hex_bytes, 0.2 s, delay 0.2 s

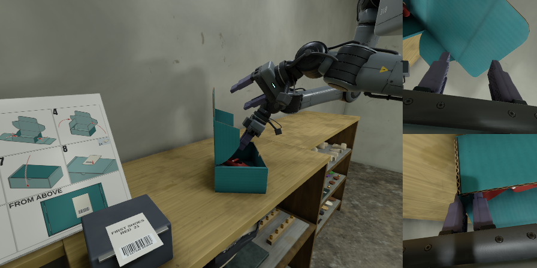R 158 279 789, -53 84 3, -5 0 -100, 15. L 122 63 624, -70 45 55, -63 -75 -19, 60. Base. Camera 349, 0 28 96, 100 1 0

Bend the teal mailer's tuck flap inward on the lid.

800800800800800800E5B7F88308098048028465C6800800800
